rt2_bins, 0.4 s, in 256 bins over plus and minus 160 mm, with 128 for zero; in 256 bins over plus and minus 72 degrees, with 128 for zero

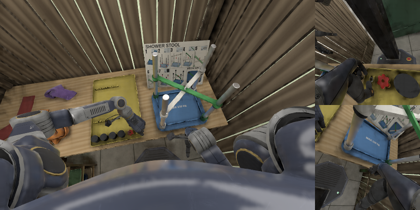R 167 -169 927, -40 2 -92, 88 -26 -39, 96, tips 15 -12 123, 21 106 124, 4 106 125, -13 107 122, -28 104 102. L 291 94 827, 0 -1 -100, 74 68 0, 10, tips 18 -29 106, 18 -65 108, 6 -43 74, -10 -40 66, -22 -39 60. Base. Head -6 64. Camera 93 -6 1566, 44 -5 -90, -11 -99 0

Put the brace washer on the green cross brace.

0 128 128 128 128 128 128 0 128 128 128 128 128 128 128 128 128 128 128 128 128 128 128 128 127 115 128 128 128 228 128 128 128 128 128 128 128 128 128 128 128 128 128 128 128 128 128 128 128 128
